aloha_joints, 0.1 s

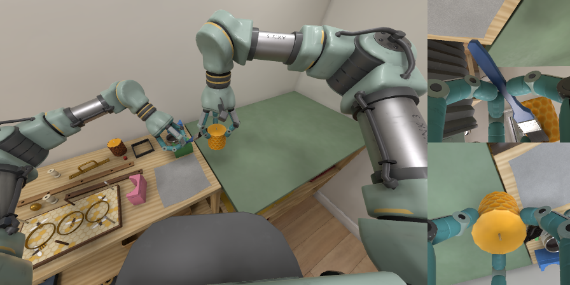R joints 111 19 -90 98 -108 115 159, 458 -39 251, 0 0 -100, 46 89 0, 56, tips 0 -34 146, 30 18 147, -35 20 146. L joints 85 40 -80 93 -83 90 10, 474 83 168, -26 -63 -73, 96 -27 -11, 7, tips 0 18 133, 8 -6 131, -4 -6 132. Torso joints 332. Base. Head -4 45. Camera 108 -4 549, 70 -5 -71, -6 -100 0
[1.477, 0.703, -1.394, 1.627, -1.452, 1.570, 0.171, 0.05, 0.000, 0.018, 0.133, 0.008, -0.006, 0.131, -0.004, -0.006, 0.132, 1.933, 0.329, -1.577, 1.706, -1.884, 1.999, 2.776, 0.40, 0.000, -0.034, 0.146, 0.030, 0.018, 0.147, -0.035, 0.020, 0.146, 0.332, 0.000, 0.000, 0.000, -0.065, 0.786]

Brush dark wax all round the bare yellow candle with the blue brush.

[1.411, 0.698, -1.410, 1.620, -1.473, 1.516, 0.153, 0.00, 0.000, 0.006, 0.126, -0.003, 0.001, 0.123, 0.007, 0.004, 0.122, 1.934, 0.328, -1.577, 1.705, -1.883, 1.999, 2.775, 0.29, 0.001, -0.018, 0.142, 0.009, 0.006, 0.139, -0.013, 0.009, 0.138, 0.332, 0.000, 0.000, -0.001, -0.064, 0.786]
